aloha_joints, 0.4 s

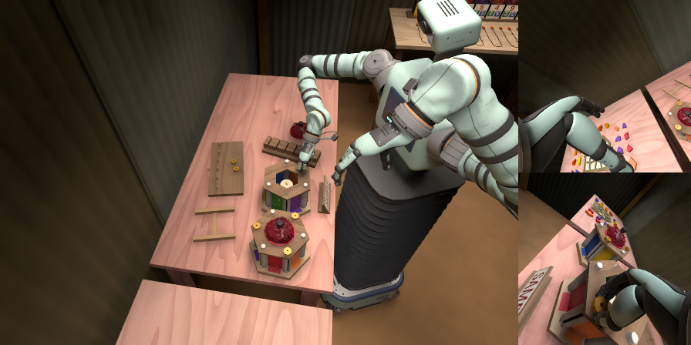R joints 49 60 -74 134 51 -67 72, 332 -108 1020, -1 0 -100, 76 65 0, 17, tips 6 24 103, 20 52 105, 5 54 105. L joints 119 86 -68 86 141 -123 72, 420 343 1529, 0 0 -100, -100 0 0, 81, tips 13 10 103, 18 -89 104, 3 -90 105. Torso joints 410. Base. Camera 685 683 1987, -13 -64 -76, -97 24 -3
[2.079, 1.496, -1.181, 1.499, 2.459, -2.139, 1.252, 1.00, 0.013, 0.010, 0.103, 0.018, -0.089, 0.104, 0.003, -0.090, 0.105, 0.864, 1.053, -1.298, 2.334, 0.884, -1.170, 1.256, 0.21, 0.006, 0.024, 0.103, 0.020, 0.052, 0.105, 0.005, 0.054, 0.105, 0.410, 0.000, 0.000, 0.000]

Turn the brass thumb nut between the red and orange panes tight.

[2.078, 1.493, -1.181, 1.497, 2.458, -2.139, 1.252, 1.00, 0.013, 0.010, 0.103, 0.018, -0.089, 0.104, 0.003, -0.090, 0.105, 0.796, 0.950, -1.253, 2.369, 0.860, -1.553, 1.696, 0.01, 0.019, 0.050, 0.093, 0.018, 0.041, 0.101, 0.004, 0.041, 0.099, 0.410, 0.000, 0.000, 0.000]
